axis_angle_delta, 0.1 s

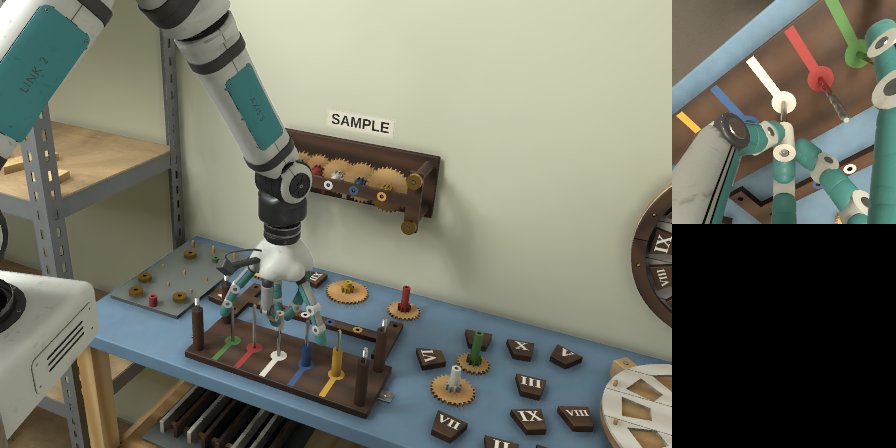R 427 -282 101, 0 0 -100, 97 -25 -1, 11, tips 0 -13 146, 89 -29 145, 8 11 146, -8 11 146, -90 -29 145. Base. Camera -422 -463 688, 90 10 -43, 14 -99 6

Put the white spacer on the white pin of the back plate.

position: 0.0 -0.1 -3.9; rotation: -0.62 -0.78 0.02 0.2; gripper: 0.0; thumb: 0.0 0.9 -0.5; index: 0.1 0.0 -0.1; middle: -0.6 -0.7 -0.5; ring: 0.7 -0.8 -0.6; little: 0.0 0.0 0.0
base: 0.0 0.0 0.0
